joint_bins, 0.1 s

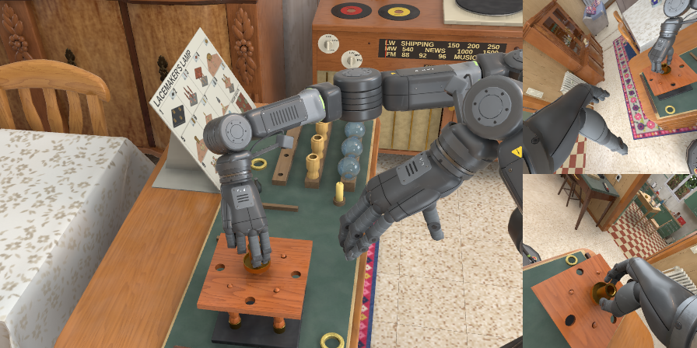R joints 87 6 -76 41 111 -82 -68, 566 15 195, 0 0 -100, -19 98 0, 32, tips 15 23 124, 24 70 126, 6 71 125, -10 40 66, -21 39 60. L joints 116 59 -67 117 90 -104 57, 380 246 432, 0 0 -100, -100 0 0, 96, tips 15 12 123, 21 -106 124, 4 -106 125, -13 -107 122, -28 -104 102. Torso joints 366. Base. Camera 545 818 994, 0 -79 -61, -100 4 -6

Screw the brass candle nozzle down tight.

128 128 128 128 128 128 128 74 128 130 128 128 126 128 128 126 128 128 128 128 128 128 128 128 128 128 128 128 128 128 255 128 128 128 128 128 128 128 128 128 128 128 128 128 128 128 128 128 128 128
